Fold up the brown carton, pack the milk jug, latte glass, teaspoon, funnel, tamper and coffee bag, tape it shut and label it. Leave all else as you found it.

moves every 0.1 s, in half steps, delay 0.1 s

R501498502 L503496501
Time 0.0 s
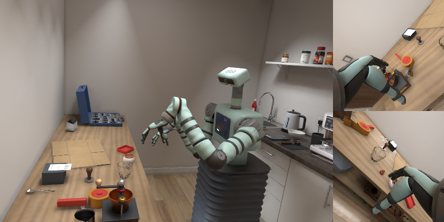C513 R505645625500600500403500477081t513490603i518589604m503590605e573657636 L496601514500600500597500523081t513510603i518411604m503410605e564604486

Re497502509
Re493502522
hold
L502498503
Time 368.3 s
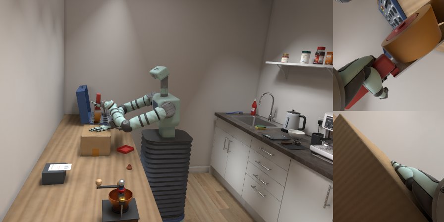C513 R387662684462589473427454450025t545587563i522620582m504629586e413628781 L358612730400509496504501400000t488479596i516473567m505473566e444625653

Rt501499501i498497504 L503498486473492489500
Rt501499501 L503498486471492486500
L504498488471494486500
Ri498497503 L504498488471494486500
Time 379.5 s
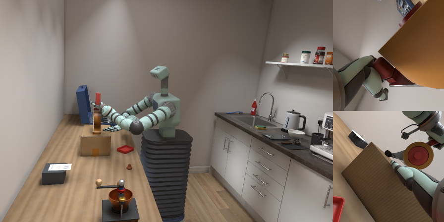C513 R412662691461589478422455456025t547587562i523621581m504629586e422641781 L371601686402494516483524404000t488481595i516473567m505472568e466615610

Ri499495503 L508502473508502504500
L507500471
Ri499496503 L507502471
Ri499496504m499492507 L507502471
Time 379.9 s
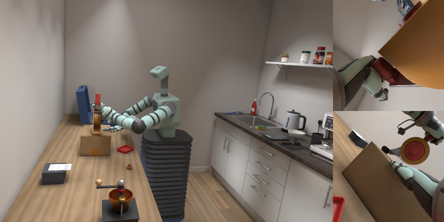C513 R412662691461590479422456456025t547587562i522620580m504629585e422641781 L372601680402493517482524405000t488481595i516473567m505472568e470611606

L505502472508500504500
Ri500496505m499492508 L503502483
Rm499493508 L502498496
Ri500496506
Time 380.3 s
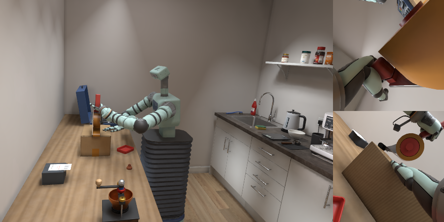C513 R412662691461590479422456456025t547587562i522620579m503629584e422641781 L373601675402492517482524405000t488482595i516473567m505472568e472610604

Rm501492509
Ri501495506 L503490501508500502500
L508470470519502504500
Ri501495506m500492508 L517450440532504507500
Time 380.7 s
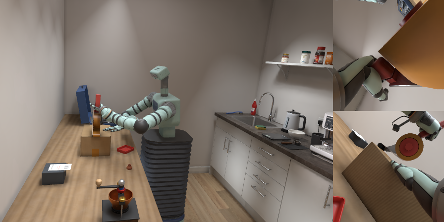C513 R412662691461589478422455456026t547587562i522620581m503629585e422641781 L374600673402491517481527405000t488482595i516473567m505472568e474610603

L521452425537502508500
L522462422537502508500
Rm500492508 L520476423536500510500
L518486427538500510500e530530494
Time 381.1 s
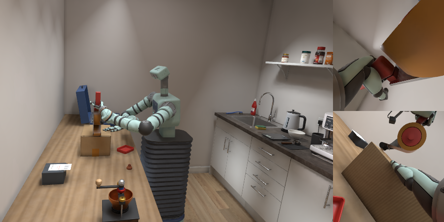C513 R412662691461589478422455456025t547587562i523620581m504629586e422641781 L379592657403481516477548415000t488480595i516474567m505472567e483613599

L518490427538500510500e525530497
L518492427537498508500e520530501
L516496428537498508500e519532504
L517502430538498510500e516534506
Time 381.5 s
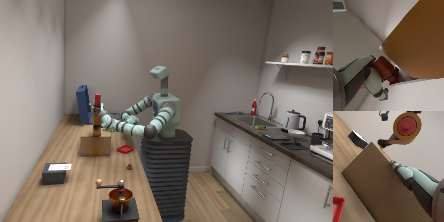C513 R412662691461589478422455457025t547587562i522620581m504629586e422641781 L383590642404472510474565429000t488480595i516474567m505472567e488618598

Rm500492507 L519516432538498510500
L516526435538500510500
L516530435538500510500
Rm500491508 L516532435537498508500
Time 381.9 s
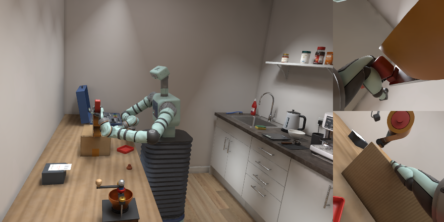C513 R412662691461589478422455457025t547587562i522620581m504629585e422641781 L387594627407464501468580449000t488481595i516474567m505472567e492625600

Rm500491509 L516534438537498508500
L516536438538498510500
L513548445538498510500
L512556453537498508500
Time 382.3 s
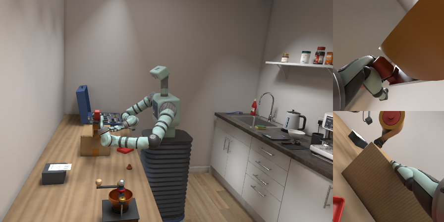C513 R412662691461589478422455457025t547587562i522620581m504628586e422641781 L391604610410458489461589474000t488481595i516474567m505472567e493636605

L507552468532498507500e489532527
L506540484523500506500
L503518493514500503500
L500502500
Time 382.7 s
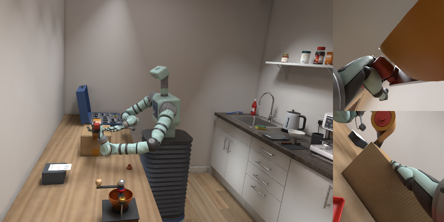C513 R412662691461589478422455457025t547587562i522620581m504628586e422641781 L393615604412456481457590490000t488481595i516474567m505472567e492641609

hold
Rm500491509
Ri500496505 L501496502504500499500
hold
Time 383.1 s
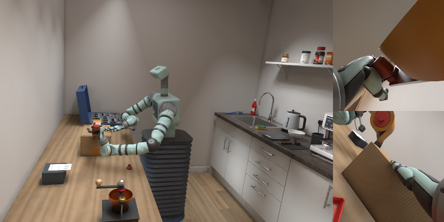C513 R412662691461589478422455457025t547587562i522620581m504629586e422641781 L393616604412456480457590492000t488481595i516474567m505472567e492642610

L499492506504498502500
L497490514503498508500
Ri501496504m501491509 L496490519508498509500
L496492519517500508500
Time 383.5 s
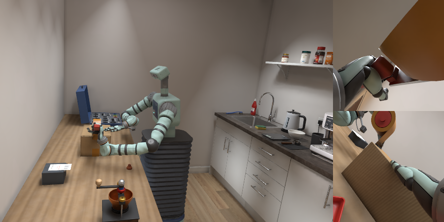C513 R412662691461589478422455457025t547587562i522621581m503629586e422641781 L393615605414453479453588493000t488481595i516474567m505472567e490643612

L497496517518500505500
L497496514512500504500
Lt501496500
Ri502495504
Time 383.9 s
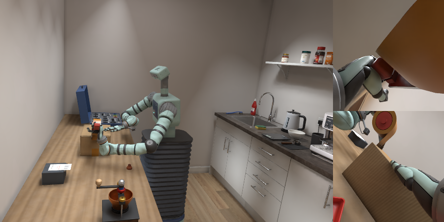C513 R412662691461589478422455457025t547587562i521621581m502629586e422641781 L392615607416452477451587497000t487483595i516474567m505472568e489644613

Rm503491509
hold
Ri502495505m503491509
Rm503491509
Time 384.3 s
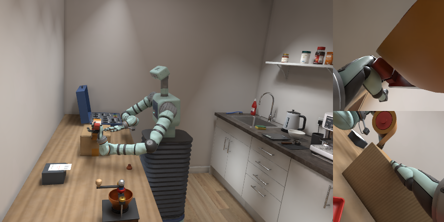C513 R412662691461589478422455457025t547587562i522620581m502629585e422641781 L392614607416452477451587496000t487483595i516474567m505472568e489644613

Rm504491509 L497504514509498499500
L496514519503500498500
Ri502495505 L492512527498500497500
L489500537491500494500
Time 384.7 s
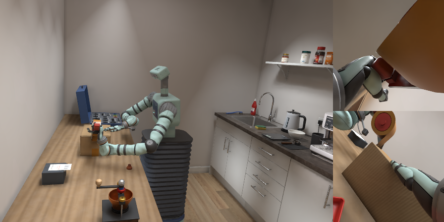C513 R412662691461589478422455457025t547587562i522620581m503629585e422641781 L392617609414452480453588492000t487483595i516474567m505472568e489644613

L490484546485500493500
L488470554484500494500
Ri501496505 L488464557481500494500
L486462558478500493500
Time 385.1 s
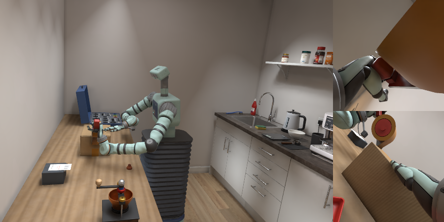C513 R412662691461589478422455457025t547587562i523620581m504629585e422641781 L389614618411455489459588475000t487483595i516474567m505472568e490641610

Ri501495506 L490470546488500496500
Ri501496505 L497484524
L500492510508500502500
hold
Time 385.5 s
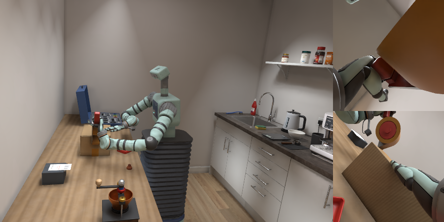C513 R412662691461589478422455457026t547587562i523621581m504629585e422641781 L387610624410457495462584462000t487483595i516474567m505472568e490638608

hold
R501488502i501496504 L503486493502500499500
R501460502m503491510 L508472473488500496500
R501438502i501497503e489486488 L514466464492502498500
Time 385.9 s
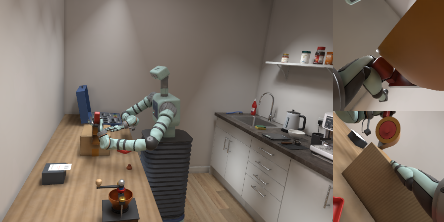C513 R412660691462590479421456457022t547587562i523618584m505625590e422641780 L388608623409458497463583459000t488481595i516474567m505472567e491634605

R502430503i499502498m500501499e487482485 L521470466506504505500
R504448502i499503496m498505495 L523476477518504512500e498500501
R502476503i499503496m497506493 L521480488529504517500t500499500
L519484492534504518500
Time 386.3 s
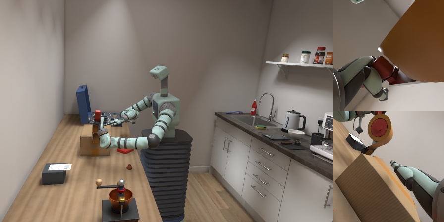C513 R412648691463591480421458456022t547587562i523619583m505623592e420639778 L392603616412453498457582463000t488481595i516474567m505472567e492633604

Rm499504495 L520486494535504520500
L520490494534504521500
L520496491532502522500
L525502490532500519500
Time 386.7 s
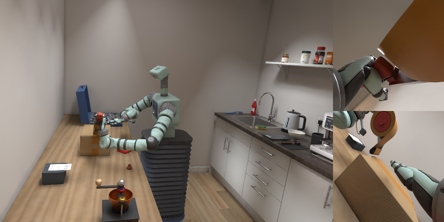C513 R412648691463591480421458456023t547587562i523620581m504625590e420639778 L396601613420441488443581485000t487481595i516474567m505472567e490641610

L528506488534496518500
Rm500503496 L533510485530490508500
L536512482523484491500
L540510480514480478500e557510488
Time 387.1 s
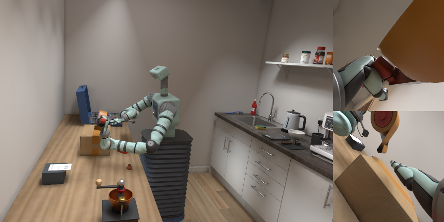C513 R412648691463591480421458456024t547587562i523620581m504626590e420639778 L403604609426439471437577499000t487481595i516474567m505472567e495647614

L539508478508480473500
L534510479507482468500
L528510481506484467500
L526514482506486467500
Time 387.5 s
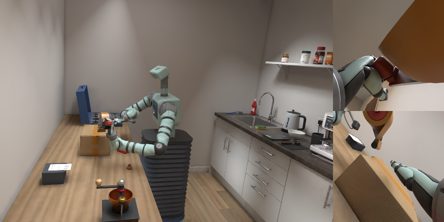C513 R412648691463591480421458456024t547587562i523620581m504626590e420639778 L411608603420459456456590496000t487481595i516474567m505472567e510647609

L524520481509486467500
L522524480509488467500
L521528481509490467500e546480486
L519530482511490466500
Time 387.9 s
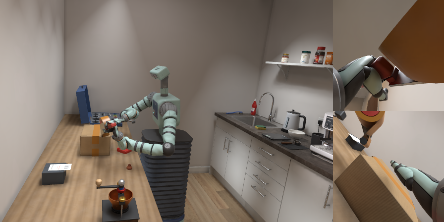C513 R412648691463591480421458456024t547587562i523620581m504626590e420639778 L415615598417483447481598498000t487481595i516474567m505472567e522643607

L516530481512492465500
L514528478513494467500
L512530479515496465500
L511532478515498465500
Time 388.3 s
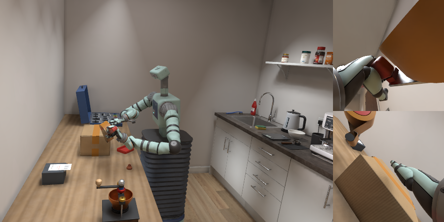C513 R412648691463591480421458456024t547587562i523620581m504626590e420639778 L419623592419509442508600505000t487481595i516474567m505472567e530637604

L510532476515500465500
L509534474518502466500
L508534473518504466500
L505532472519508468500
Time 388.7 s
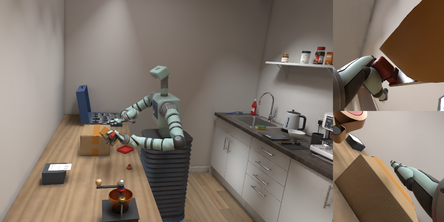C513 R412648691463591480421458456024t547587562i523620581m504626589e420639778 L421633586424536445533593515000t487481595i516474567m504472567e534625598

L505534472520510469500
L504532471519512468500
L501530473517516469500
L501524477516518470500
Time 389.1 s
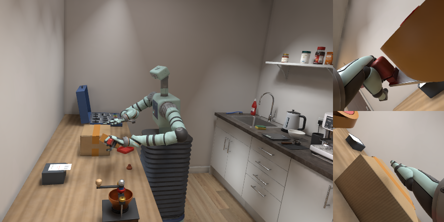C513 R412648691463591480421458456024t547587562i523620581m504626589e420639778 L421641581431557456553582522000t487481595i516474567m504472567e535614595

L502518482511520470500
L501512484507522471500
L501510487505524472500
L499506491505526472500
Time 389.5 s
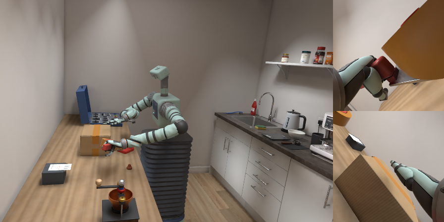C513 R412648691463591480421458456024t547587562i523620581m504626589e420639778 L421648576440574470573566517000t488481595i516474567m504472567e532601593

L500506493505526472500
L502504492504526473500
L502504492504528473500t499500499
L500504493504528473500e472496495
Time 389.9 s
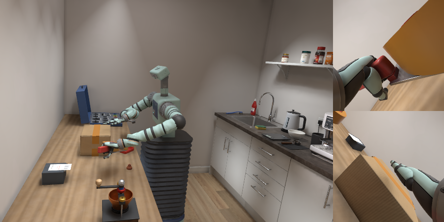C513 R412648691463591480421458456024t547587562i523620581m504626589e420639778 L421651574452586483587549502000t488480595i516473567m504473567e528594592

L500504493502528474500
L502506492501528473500t499500500
Rm500503497 L500504493502528474500
L498504494502528474500
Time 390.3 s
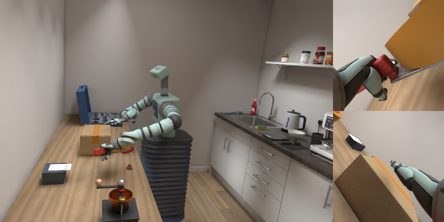C513 R412648691463591480421458456024t547587562i523620581m504626589e420638778 L421654571469595492593529480000t486480594i516473568m504473566e520596591

Rm500503496 L499504496503530476500
Rm500502497 L499504496501530477500
Rm500501499 L498504494501530477500
Rm500499500 L498506497501530477500
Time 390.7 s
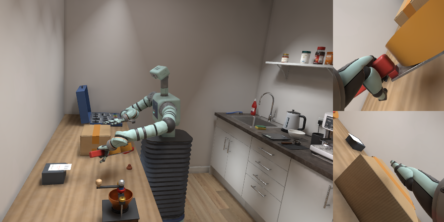C513 R412648691463591480421458456025t547587562i523620581m504629585e420638778 L421657569482598498591515461000t486480594i516473568m504473566e512601591

Rm500499501 L498506497500530476500
L501502497499522481500
hold
hold
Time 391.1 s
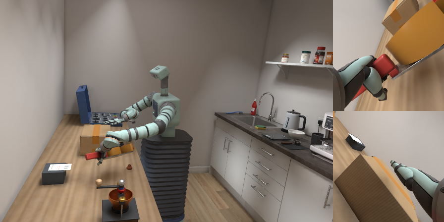C513 R412649691463591480421458456025t547587562i523620581m504629585e420638778 L420660567498600499582501443000t486480594i516473568m505473566e498605593

L503492505502500499500
hold
hold
R499498506 L502494503501500497500
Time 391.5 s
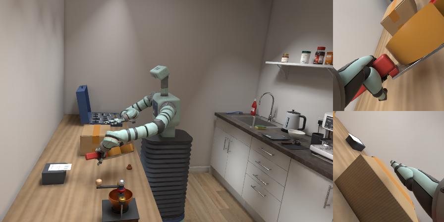C513 R412648691463591480421458456025t547587562i523620581m504629585e420638778 L420659568498600499582501443000t486480594i516473568m505473566e498605593

hold
L503492505
hold
hold
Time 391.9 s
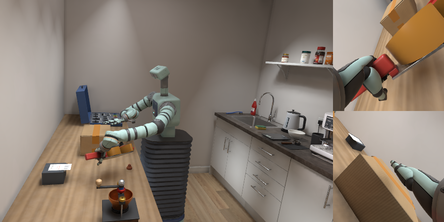C513 R412648692463591480421458456025t547587562i523620581m504629585e420638779 L420659568499600499582500443000t486480594i516473568m505473566e498605593

B500501500
B498505498
B496513494
B494523489
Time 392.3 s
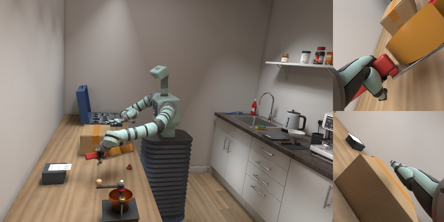C513 R412649691463591480421458456025t547587562i523620581m504629585e422638777 L420659567499600498582500442000t486480594i516473568m505473566e498605591

B491531485
B488539481
B487546478
B485551475
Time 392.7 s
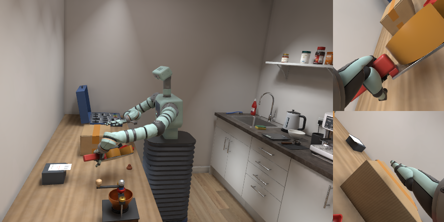C513 R417649684462591481419458460025t547587562i523620581m504629585e430638770 L420659560499600499579500439000t486480594i516473568m505473566e499605581

B484556473
B483561471
B482563470
B482564469
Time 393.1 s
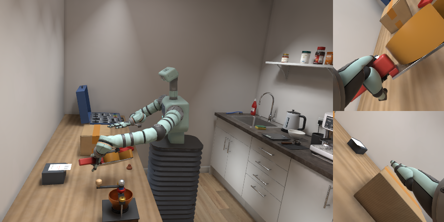C513 R428649667460591485415458468025t547587562i523620581m504629585e452638749 L419659543499600499573500432000t486480594i516473568m505473566e500605554

B482564469
B482563470
B483561471
B484557473
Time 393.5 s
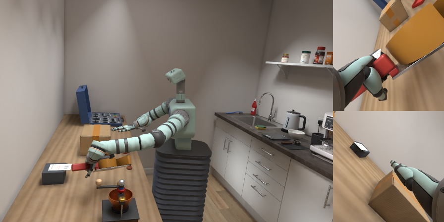C513 R438648649459591489413458476025t547587562i523620581m504629585e468638730 L417659527499600499566500425000t486480594i516473568m505473566e498605530

B485553475
B487546478
B489539481
B491532485
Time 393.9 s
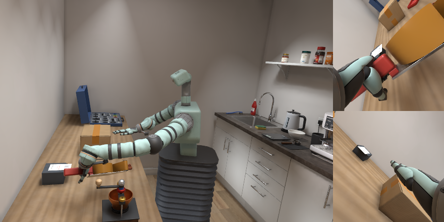C513 R444648634458591492411458482025t547587562i523620581m504629585e480638714 L414660514499600499560500420000t486480594i516473568m505473566e495605513

B493524488
B495515492
hold
hold
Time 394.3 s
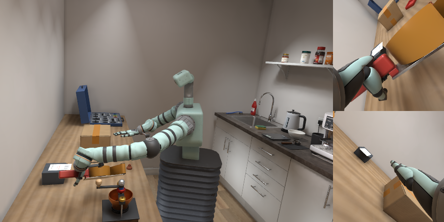C513 R446648628458591494411458485025t547587562i523620581m504629585e484638709 L412660509499600499558500418000t486480594i516473568m505473566e494605507

hold
hold
hold
hold
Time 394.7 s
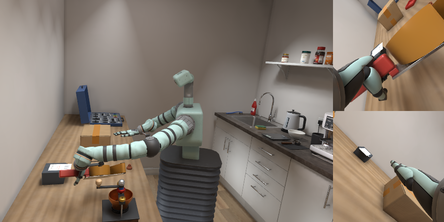C513 R446649630458591493411458485025t547587562i523620581m504629585e483638708 L412659510499600499558500418000t486480594i516473568m505473566e494605507

hold
hold
hold
L504486502506488505500
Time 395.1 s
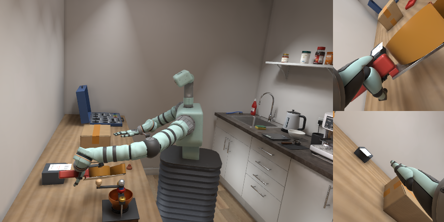C513 R446648629458591494411458485025t547587562i523620581m504629585e483638708 L412659509499600499558500418000t486480594i516473568m505473566e494605507

L506480501512476514500
L507478500514472517500
L507478500514472517500
L508478502514472517500
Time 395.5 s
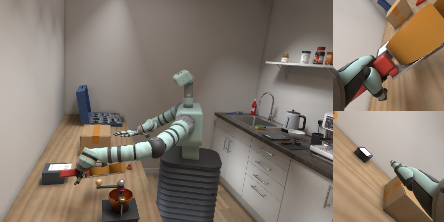C513 R446648629458591493411458485025t547587562i523620581m504629585e483638708 L412657509487599505570513430000t486480594i516473568m505473566e504603501

L507480503514472517500e546502483
L507480503514472517500e546510486
L506480501514472517500e543506488
L506478501514472517500
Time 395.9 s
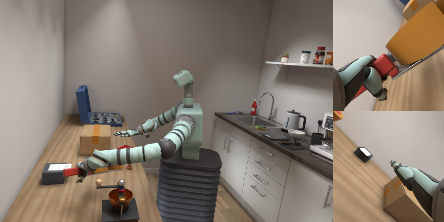C513 R446648629458591493411458485025t547587562i523620581m504629585e483638708 L412653509472595509581529448000t486480594i516473568m505473566e514603498

L507480503514474517500
L507480503514474517500
L507480503514472517500
L505482504514472517500
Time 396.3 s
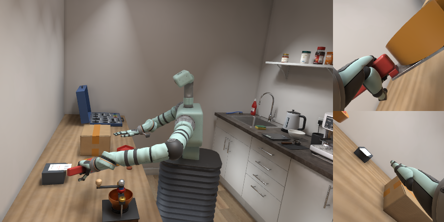C513 R446648629458591493411458485025t547587562i523620581m504629585e483638708 L412650509457590511584544469000t486480594i516473568m505473566e521600496

L503484505513474515500
L502488506508486509500
L500494507504502499500
L499500506499516491500
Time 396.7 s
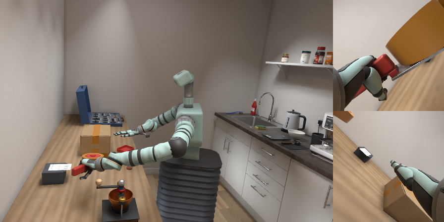C513 R446648629458591493411458485025t547587562i523620581m504629585e483638708 L412648510448585509583553484000t486480594i516473568m505473566e523599496

L499504503493524486500
L499506503490528482500
L502506503489530481500
L502506503489528481500
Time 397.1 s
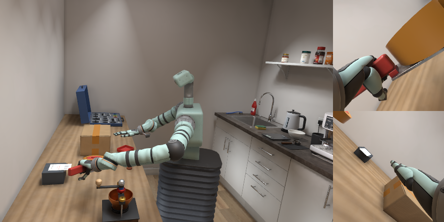C513 R446648629458591494411458485025t547587562i523620581m504629585e483638708 L412651510459591512584542465000t486480594i516473568m505473566e518603497

L499506503490528482500e460510513
L501506502490528482500
L502506503489528481500
L502508503489528481500
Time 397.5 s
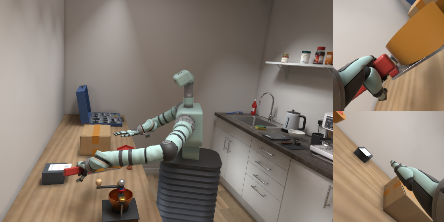C513 R446648629458591493411458485025t547587562i523620581m504629585e483638708 L412654510474596511578527444000t486480594i516473568m505473566e510606499

L499506503489528481500
L499506503489528481500
L501506504489526481500
L502506503490524482500
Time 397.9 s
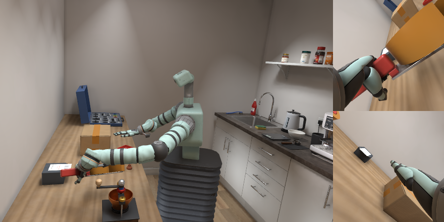C513 R446649629458591494411458485025t547587562i523620581m504629585e483638708 L411657510490599506567511426000t486480594i516473568m505473566e499608504

L502504503493520486500
L503500505495514489500
L503496505495510493500
hold
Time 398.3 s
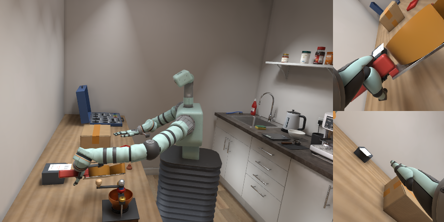C513 R446649629458591494411458485025t547587562i523620581m504629585e483638708 L411660510499600501556501417000t486480594i516473568m505473566e492609508

L504494502501500497500
hold
L505494504501500497500
L505500504
